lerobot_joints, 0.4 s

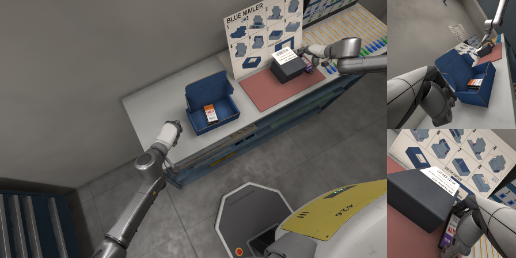R joints 36 75 -79 88 31 -17 65, 611 -527 904, 0 0 -100, 100 3 0, 88, tips 10 0 134, 25 103 136, 7 104 135, -11 104 131. L joints 24 66 -61 109 -12 -2 68, 562 197 1001, 31 -35 -88, -58 66 -47, 0, tips 22 -48 87, 19 -51 134, 7 -47 81, -11 -43 71. Torso joints 893. Base. Camera 245 238 1786, 35 -11 -93, -47 -88 -7
{"right_j1.pos": 36.4, "right_j2.pos": 75.5, "right_j3.pos": -78.7, "right_j4.pos": 87.6, "right_j5.pos": 31.3, "right_j6.pos": -16.9, "right_j7.pos": 65.1, "right_grip.pos": 84, "right_thumb_x.pos": 10.3, "right_thumb_y.pos": -0.1, "right_thumb_z.pos": 134.2, "right_index_x.pos": 24.9, "right_index_y.pos": 103.2, "right_index_z.pos": 135.5, "right_middle_x.pos": 6.9, "right_middle_y.pos": 104.1, "right_middle_z.pos": 135.0, "right_ring_x.pos": -11.4, "right_ring_y.pos": 104.5, "right_ring_z.pos": 131.4, "left_j1.pos": 24.0, "left_j2.pos": 65.6, "left_j3.pos": -61.3, "left_j4.pos": 109.3, "left_j5.pos": -12.2, "left_j6.pos": -2.1, "left_j7.pos": 68.1, "left_grip.pos": 0, "left_thumb_x.pos": 22.5, "left_thumb_y.pos": -47.6, "left_thumb_z.pos": 86.6, "left_index_x.pos": 19.1, "left_index_y.pos": -51.3, "left_index_z.pos": 134.4, "left_middle_x.pos": 6.9, "left_middle_y.pos": -47.4, "left_middle_z.pos": 80.8, "left_ring_x.pos": -11.0, "left_ring_y.pos": -43.2, "left_ring_z.pos": 71.4, "t1.pos": 892.7, "forward.pos": 0.0, "left.pos": 0.0, "turn_left.pos": 0.0}

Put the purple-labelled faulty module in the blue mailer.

{"right_j1.pos": 39.1, "right_j2.pos": 77.1, "right_j3.pos": -81.6, "right_j4.pos": 89.1, "right_j5.pos": 31.0, "right_j6.pos": -16.6, "right_j7.pos": 67.1, "right_grip.pos": 70, "right_thumb_x.pos": 13.1, "right_thumb_y.pos": 45.5, "right_thumb_z.pos": 129.5, "right_index_x.pos": 23.1, "right_index_y.pos": 76.1, "right_index_z.pos": 135.6, "right_middle_x.pos": 6.7, "right_middle_y.pos": 90.2, "right_middle_z.pos": 134.9, "right_ring_x.pos": -11.3, "right_ring_y.pos": 97.9, "right_ring_z.pos": 132.3, "left_j1.pos": 23.9, "left_j2.pos": 65.6, "left_j3.pos": -61.3, "left_j4.pos": 109.3, "left_j5.pos": -12.2, "left_j6.pos": -2.1, "left_j7.pos": 68.1, "left_grip.pos": 0, "left_thumb_x.pos": 22.9, "left_thumb_y.pos": -47.3, "left_thumb_z.pos": 86.3, "left_index_x.pos": 18.7, "left_index_y.pos": -52.1, "left_index_z.pos": 134.3, "left_middle_x.pos": 7.0, "left_middle_y.pos": -47.4, "left_middle_z.pos": 80.8, "left_ring_x.pos": -11.0, "left_ring_y.pos": -43.2, "left_ring_z.pos": 71.3, "t1.pos": 892.9, "forward.pos": 0.0, "left.pos": 0.0, "turn_left.pos": 0.0}
